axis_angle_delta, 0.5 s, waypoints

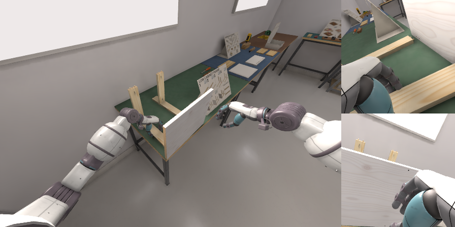R 553 -257 1050, 14 34 -93, 86 42 28, 29, tips 22 33 153, 34 82 155, 9 81 154. L 630 128 824, -12 -13 -98, -73 68 0, 54, tips 21 -22 153, 33 -96 155, 9 -96 154. Base. Head 2 46. Camera 125 3 1538, 70 3 -72, 4 -100 0

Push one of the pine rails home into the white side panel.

right position: -2.6 3.8 -10.4; rotation: 0.48 -0.84 -0.24 19.9; gripper: 1.3; thumb: 0.0 0.7 0.0; index: 0.0 -0.9 0.0; middle: 0.0 -1.0 0.0
left position: 0.0 0.0 0.1; rotation: 0.01 -1.00 0.03 0.7; gripper: 3.9; thumb: 0.2 -3.0 -0.7; index: -0.1 1.6 -0.3; middle: -0.1 1.4 -0.4
base: 0.0 0.0 0.0
